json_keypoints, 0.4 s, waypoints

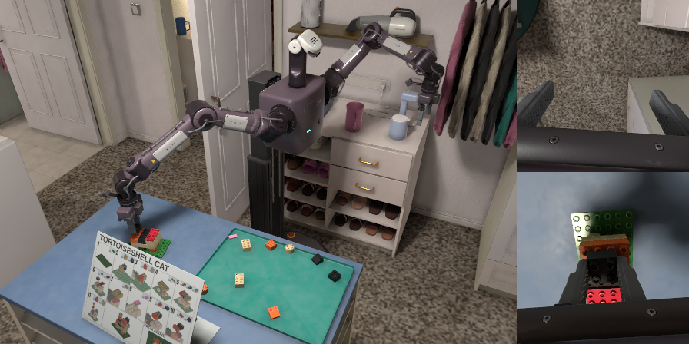R -227 -723 939, 1 1 -100, -39 92 0, 30. L 491 322 1138, 0 0 -100, 0 100 0, 110. Base. Camera 883 -1459 2036, -48 67 -57, 82 57 -3
{"right": {"points": [-228.2, -723.7, 1059.2, -217.5, -746.1, 939.1, -237.2, -699.8, 939.3]}, "left": {"points": [491.1, 322.4, 1257.9, 491.2, 387.1, 1137.7, 491.1, 257.1, 1138.1]}, "base": [0.0, 0.0, 0.000]}

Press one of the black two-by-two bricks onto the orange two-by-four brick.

{"right": {"points": [-229.4, -724.0, 1056.1, -224.8, -732.8, 936.1, -232.8, -714.1, 936.1]}, "left": {"points": [491.1, 322.4, 1258.0, 491.1, 387.2, 1137.9, 491.1, 257.2, 1138.1]}}
